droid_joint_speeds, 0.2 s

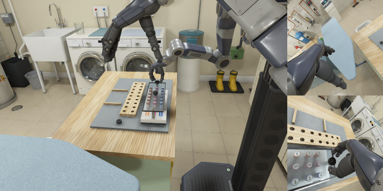R joints 89 17 -109 113 -14 -86 55, 421 -224 118, 1 0 -100, 84 -54 1, 38, tips 15 20 124, 24 74 125, 6 73 125, -10 39 65, -21 38 58. L joints 81 90 -49 106 87 -96 23, 420 362 471, 0 0 -100, -100 0 0, 96, tips 15 12 123, 21 -106 124, 4 -106 125, -13 -107 122, -28 -104 102. Torso joints 684. Base. Camera 321 816 627, 15 -85 -50, -99 -15 -5

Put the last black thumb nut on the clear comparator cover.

[-0.74, -0.34, 0.86, 0.01, 0.01, 0.03, -0.71, 0.60, 0.000, 0.000, 0.000, 0.000, 0.000, 0.000, 0.000, 0.000, 0.000, 0.001, 0.005, 0.003, 0.000, 0.005, 0.003, 0.00, 0.00, 0.00, 0.00, 0.00, 0.00, 0.00, 0.00, 0.000, 0.000, 0.000, 0.000, 0.000, 0.000, 0.000, 0.000, 0.000, 0.000, 0.000, 0.000, 0.000, 0.000, 0.000, 0.000, 0.000, 0.000, 0.00]
